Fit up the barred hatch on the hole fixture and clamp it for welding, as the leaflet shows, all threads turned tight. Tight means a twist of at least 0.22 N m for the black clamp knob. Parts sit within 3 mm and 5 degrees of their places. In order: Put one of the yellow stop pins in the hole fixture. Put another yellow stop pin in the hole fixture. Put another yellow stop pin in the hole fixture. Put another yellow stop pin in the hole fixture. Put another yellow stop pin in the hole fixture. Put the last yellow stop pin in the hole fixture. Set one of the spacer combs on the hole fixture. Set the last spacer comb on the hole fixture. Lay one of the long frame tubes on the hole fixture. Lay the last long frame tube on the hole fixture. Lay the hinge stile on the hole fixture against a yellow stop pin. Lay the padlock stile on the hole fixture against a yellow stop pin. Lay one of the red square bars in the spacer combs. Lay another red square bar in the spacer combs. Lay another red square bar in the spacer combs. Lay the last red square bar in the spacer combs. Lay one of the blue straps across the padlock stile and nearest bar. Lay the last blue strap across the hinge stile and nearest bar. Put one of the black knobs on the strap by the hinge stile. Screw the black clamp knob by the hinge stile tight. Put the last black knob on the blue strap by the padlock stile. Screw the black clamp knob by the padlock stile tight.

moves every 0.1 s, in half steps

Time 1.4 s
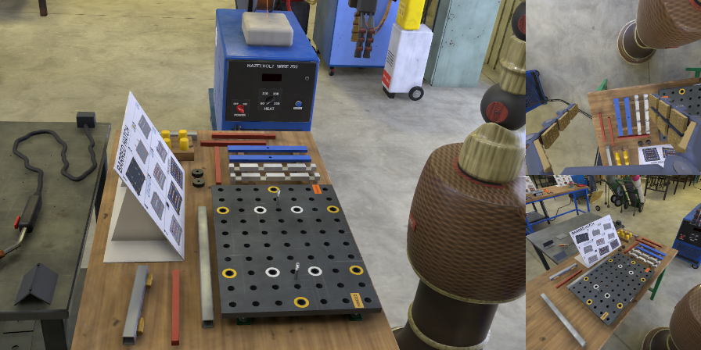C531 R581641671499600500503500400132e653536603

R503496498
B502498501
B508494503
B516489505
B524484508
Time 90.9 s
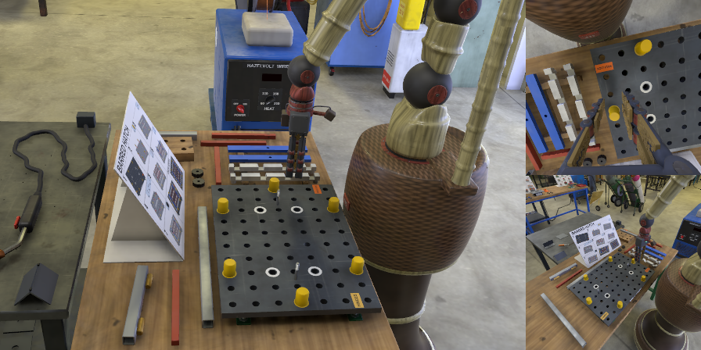C531 R535702596500600498498498400035e592546608

R463508593503482500500
R465516589503484500500
R470526575504486502500
R478536555504490502500
R486532532503494500500
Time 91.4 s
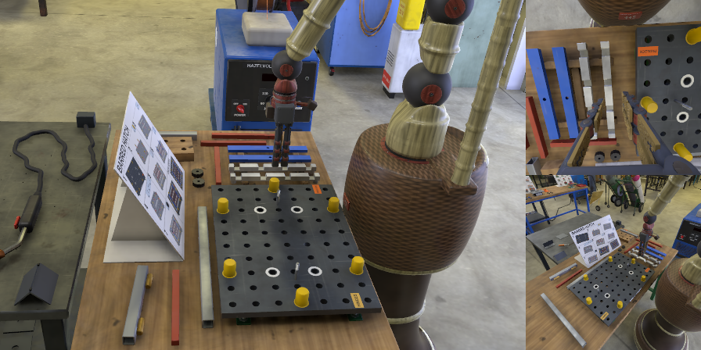C531 R526708617500600499512499401035e582550616

R495520513
R502510503503498500500
R503502500
hold
hold
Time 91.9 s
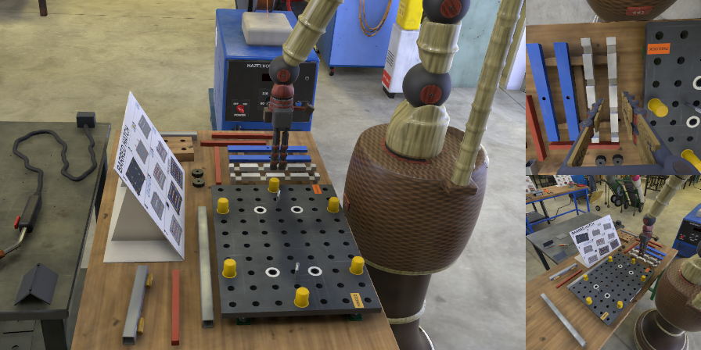C531 R526711619500600500513500401035e579552616

R501502502
R501508502
R503522500
R503534500
R503540500
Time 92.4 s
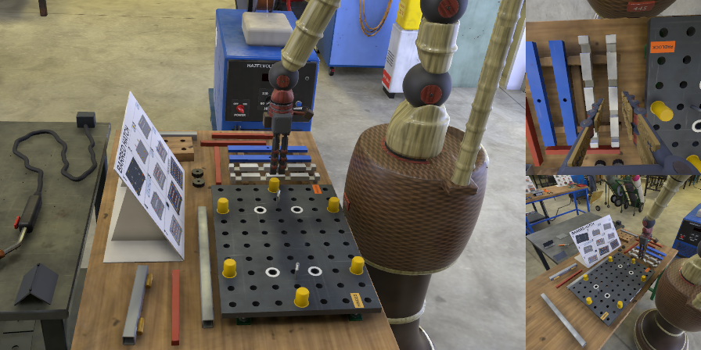C531 R526717619501600500513500401035e574555617

R503538500
R504526502
R501510502
hold
R503498500
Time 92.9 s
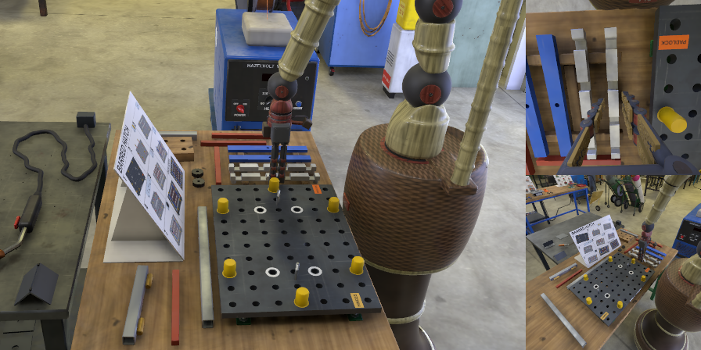C531 R526723619501600500513500401035e570558617

R503498500500498500465
hold
hold
hold
hold
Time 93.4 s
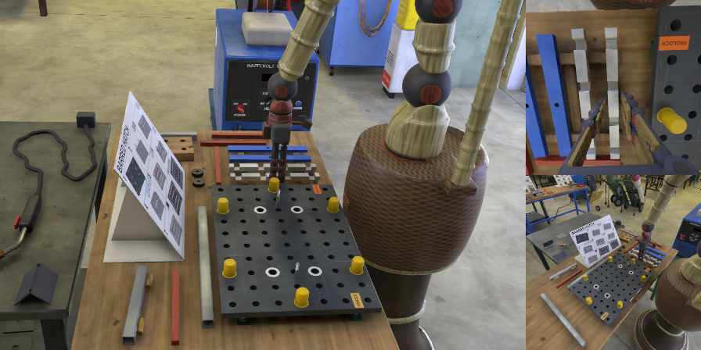C531 R526723619501600500514500401028e569559617

hold
hold
hold
hold
hold
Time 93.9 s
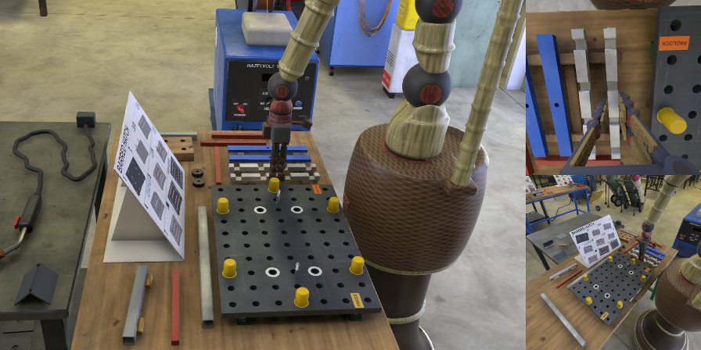C531 R526723619501600500514500401020e569559617

hold
hold
R501492502
R501484502
R503464500
R504444495501498502500
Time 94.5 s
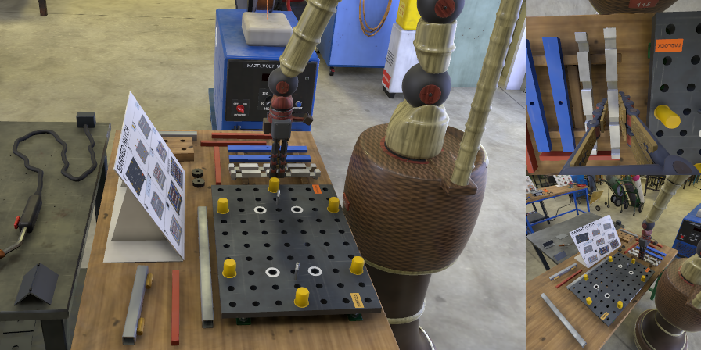C531 R526718619500600500514500401019e572556617

R506422481501488502500
R511414463500478500500
R512428448499472498500
R513448439499466498500
R514466436499462498500
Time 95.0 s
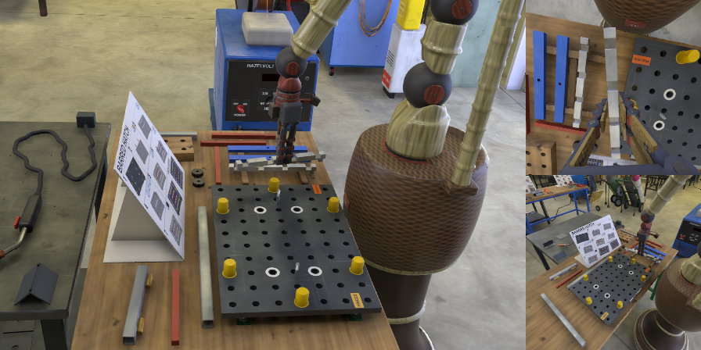C531 R529701606500600501538501407019e589546612

R515476435499462498500
R515484435497464500500
R517488437497464500500
R517492437497462500500
R515494435497462500500
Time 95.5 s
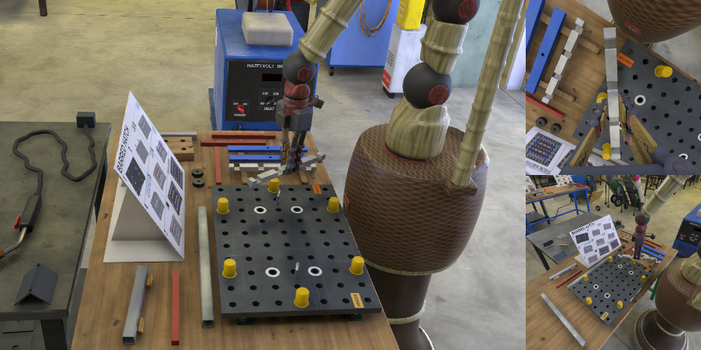C531 R533698588500600501567501426019e593545606

R515496435497462500500
R515498435499462498500
R517498437499462498500
R515498438497464500500
R515498438497464500500
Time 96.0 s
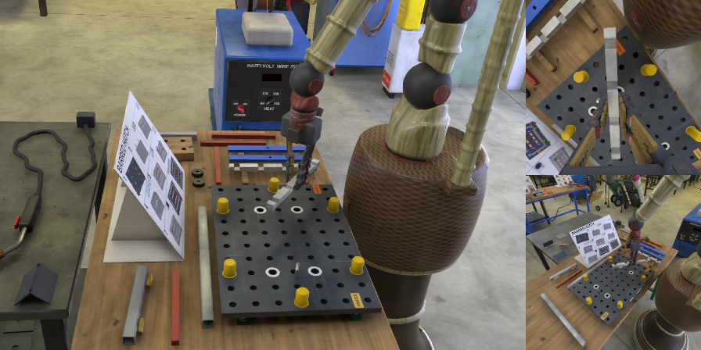C531 R537698570500600501588501453019e594545600

R515498435497462500500
R515500435497462500500
R515502435499462498500
R517506437499462498500
R517510437497464500500
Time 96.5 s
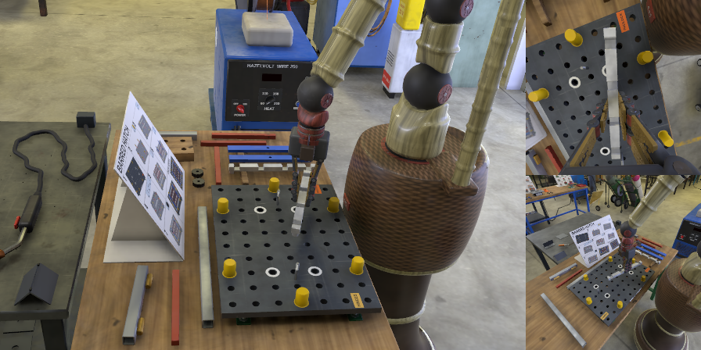C531 R541699552500600501599500487019e593547592

R515516438497464500500
R514522441497466500500
R512534455497472500500
R508538470499480498500
R504528485
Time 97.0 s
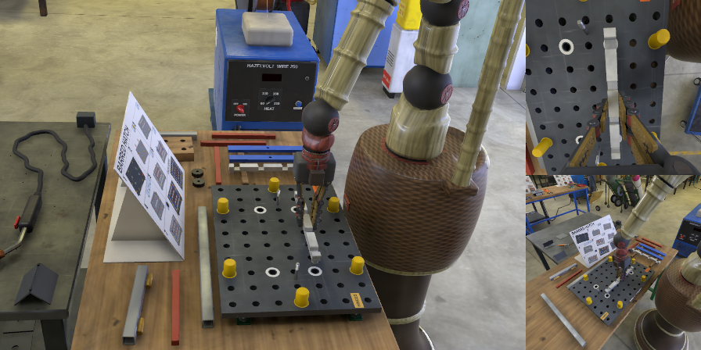C531 R544708539500600501599499512019e588552581

R503514498
hold
hold
hold
hold
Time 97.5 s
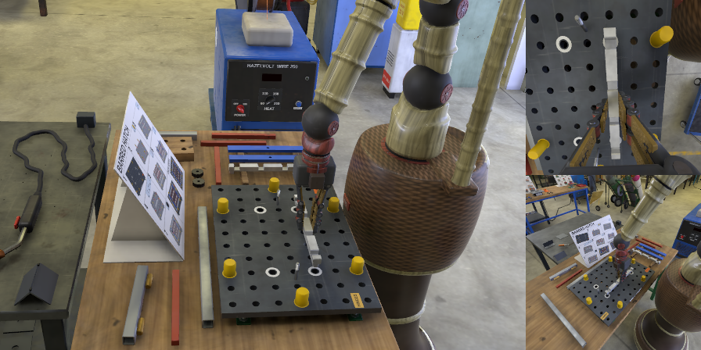C531 R544709539500600500599500512019e587553580

hold
hold
hold
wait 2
R501498502498500501500
R501504502
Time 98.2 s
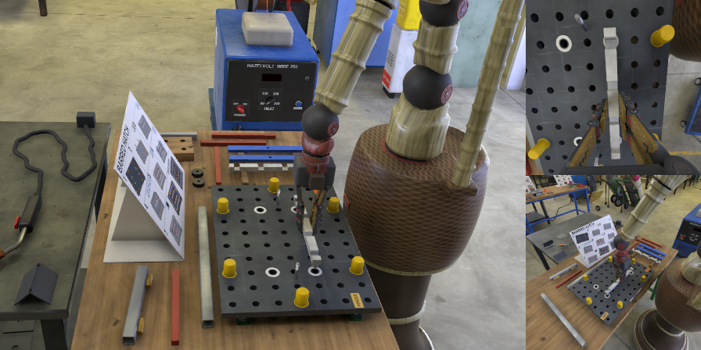C531 R544710539500600500599500512019e587553580

R502510503
R504516502498500501500
R504520502
R502518503
R501512502
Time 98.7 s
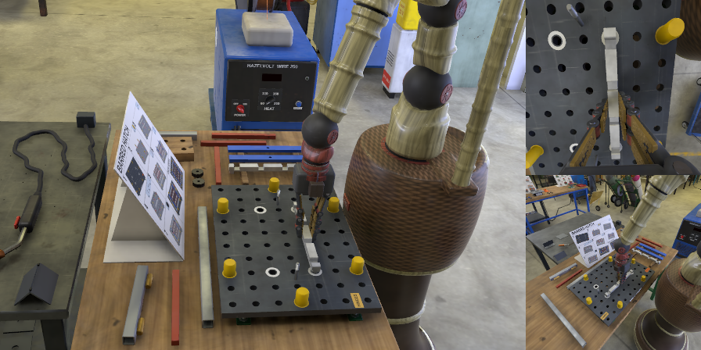C531 R544715539500600499599500512019e584556578

R501504502
R502500503500500500500
hold
hold
hold
R502498503497500500512
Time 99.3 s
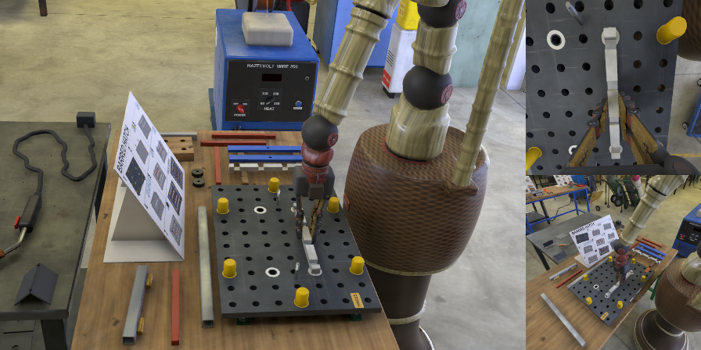C531 R544716539500600500599500512019e584557577

hold
hold
hold
hold
hold
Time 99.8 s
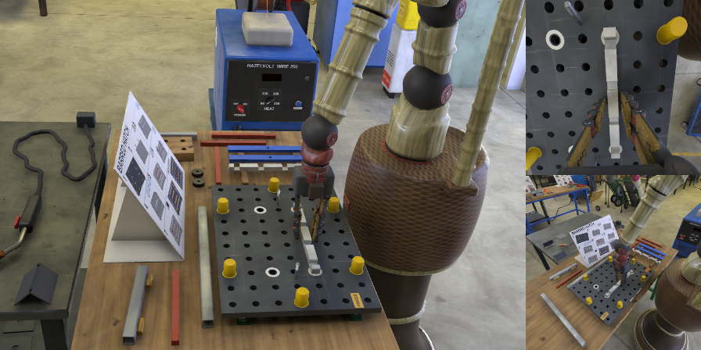C531 R544716539500600499599500512032e583557577

hold
R501496502
R501494502
R501490502
R502482503
R502470506500502500500
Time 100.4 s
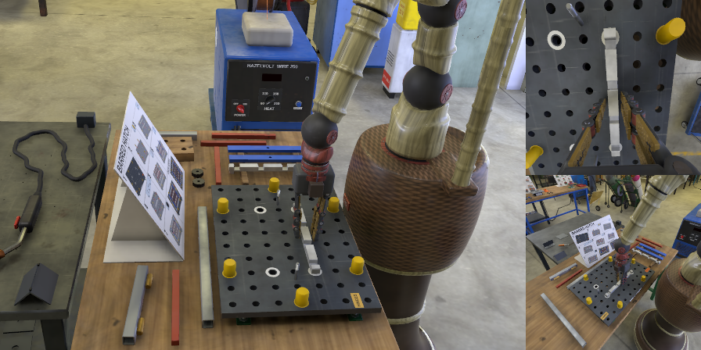C531 R544715539500600499599500512032e584556578

R504468519500508500505
R507474541500518500500
R511484561500526500500
R512490572500532500500
R514494578502536499500
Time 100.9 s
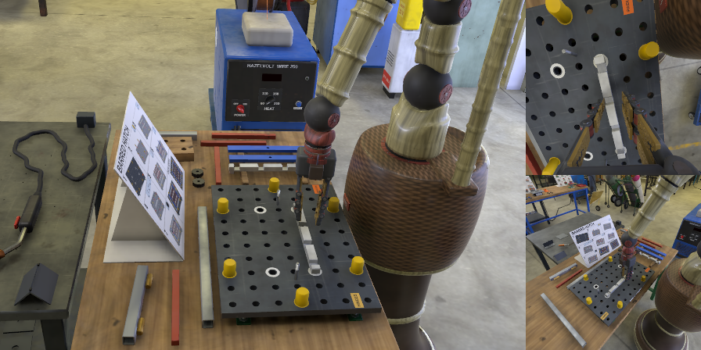C531 R546710551500600499600500494037e589551587

R512496580503536500500
R509498579503536500500
R508498580502538499500
R502498579500538500500
R499498579501536502500
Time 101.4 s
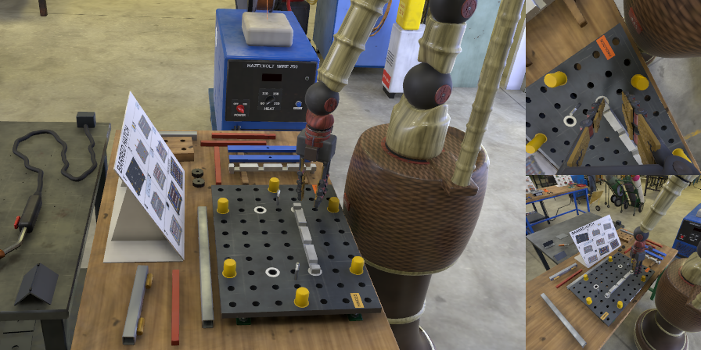C531 R547709573500600498591499459037e592548598

R494496578503536500500
R491496577503536500500
R485498576503536500500
R484498578503536500500
R479498578502538499500
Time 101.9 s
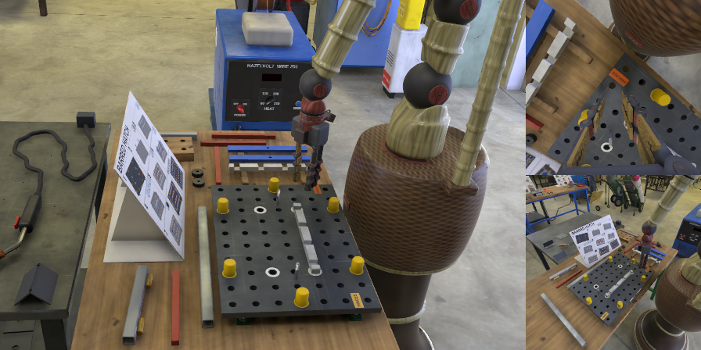C531 R544709593500600499573499431037e591547606

R475498576503538500500
R471498577504536499500
R467496575503536500500
R461496574503536500500
R460498575503536500500
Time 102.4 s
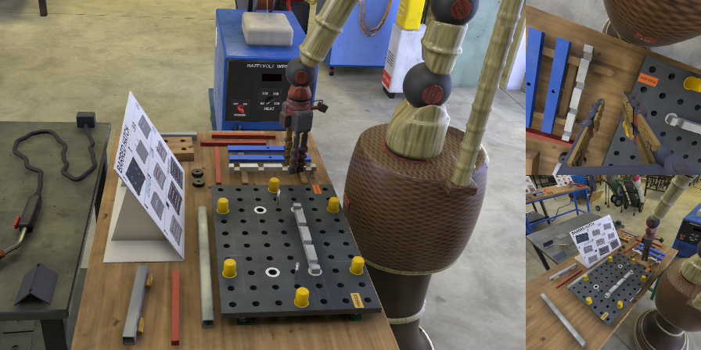C531 R535709614500600499545499410037e586549614

R459498573503536500500
R458500572503536500500
R462502561503532500500
R472504547503524500500
R482506530503514500500
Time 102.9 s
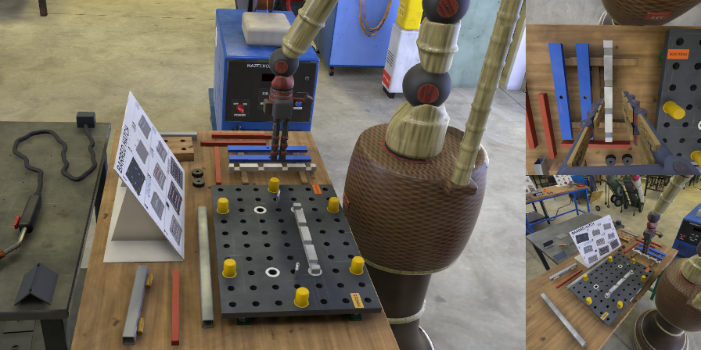C531 R525710631501600499516499401037e579552622

R492504513503506500500
R500502503
hold
R503498500
hold
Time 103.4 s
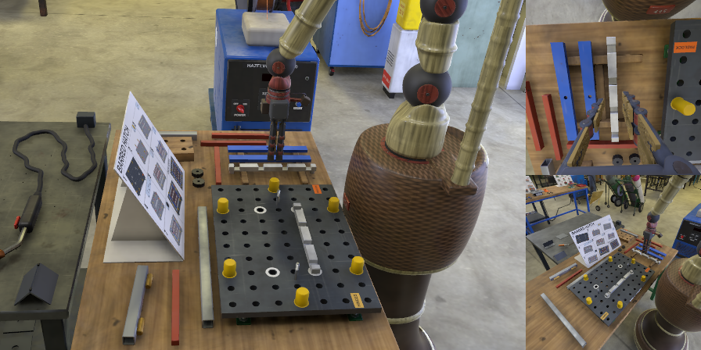C531 R524711633500600500513500401037e577553623

hold
R500502500
R502508499
R503520500
R501532502
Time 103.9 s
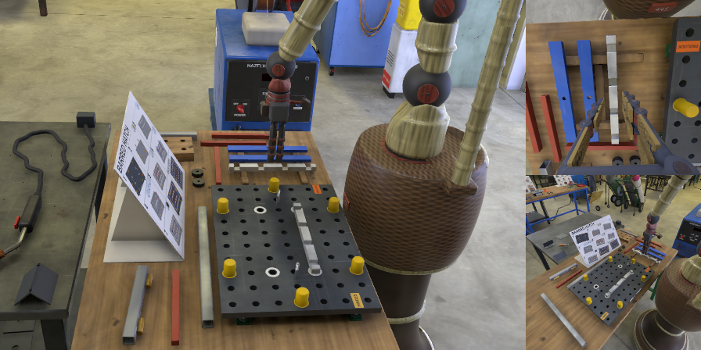C531 R524714633500600500513500401037e575554623

R501540502
R501536502
R504524499
R503510500
hold
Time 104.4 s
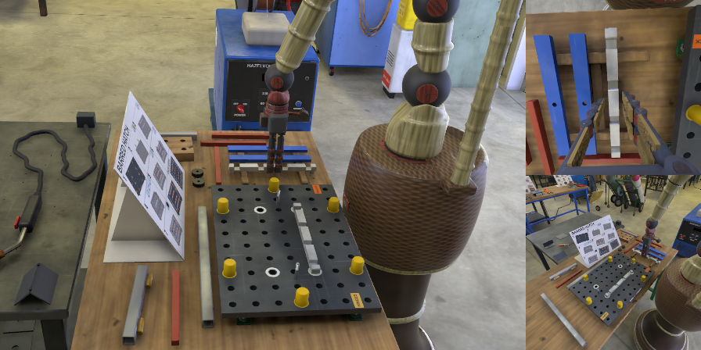C531 R524723633501600500513500401037e569559624

hold
R502496499500500500463
hold
hold
hold
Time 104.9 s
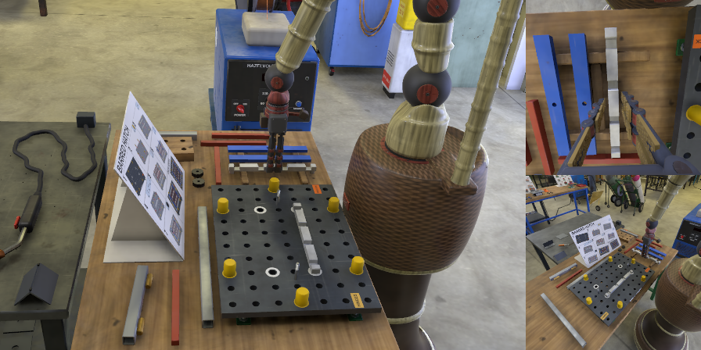C531 R524723633501600500513500401029e569559624

hold
hold
hold
hold
hold
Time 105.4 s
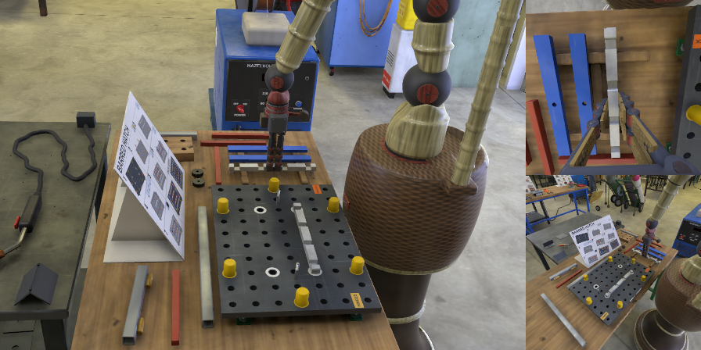C531 R524723633501600500513500401020e569559624

hold
R503494500
R503486500
R500466500
R500442497
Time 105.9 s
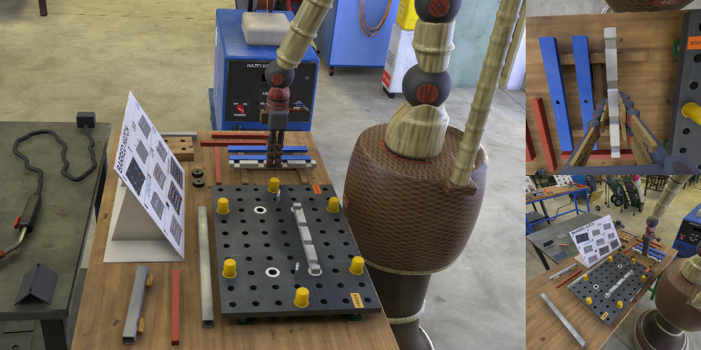C531 R523718633500600500513500401019e571557624

R498420487500494500500
R492410474500488500500
R479420453500480500500
R471440435500470500500
R466464421499466498500
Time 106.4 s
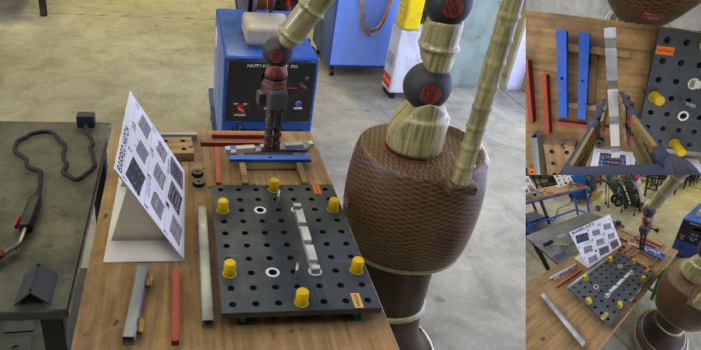C531 R519699621500600501531501405019e584548617

R465482419497464500500
R468494420497464500500
R473496421498464501500
R476496421498462501500
R481496421498462501500
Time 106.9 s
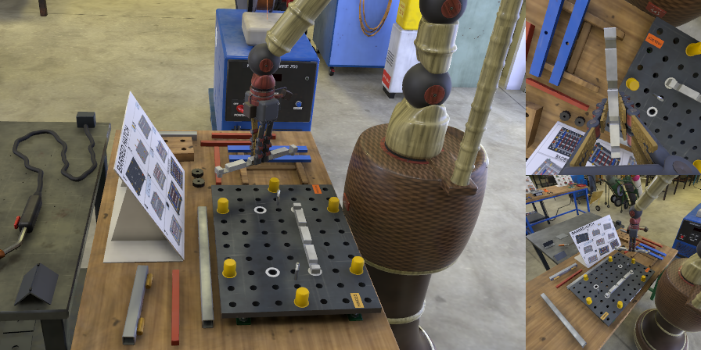C531 R511698598500600501561501421019e579549609

R483496421497464500500
R489498422497464500500
R493498424497464500500
R496498425498464501500
R500496424498464501500
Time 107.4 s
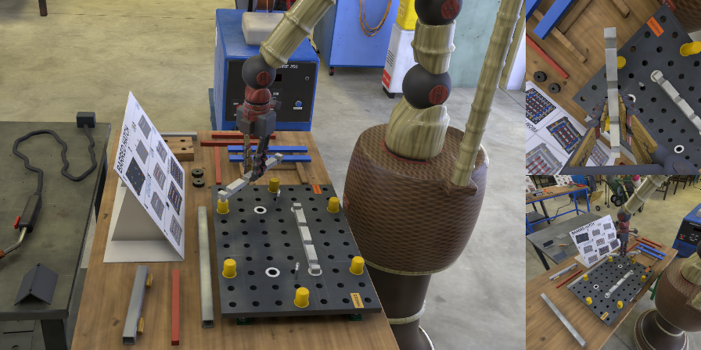C531 R508698577500600502584501446019e576551600

R506496425497464500500
R509496425497464500500
R514498426497462500500
R520496427497462500500
R522496428497464500500
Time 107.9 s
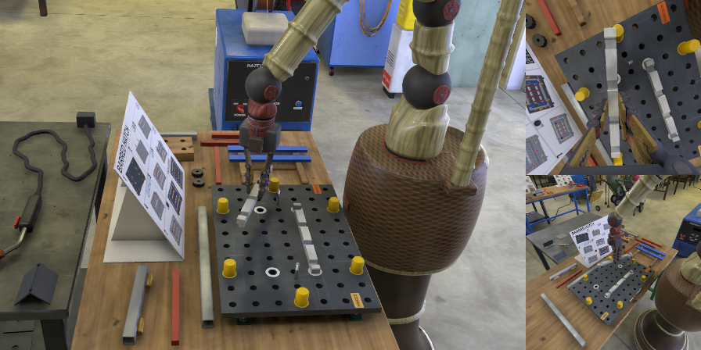C531 R512698556500600501598500478019e576553591

R525498428498464501500
R528504432500464500500
R527516434499466498500
R523530439497470500500
R517540458497478500500
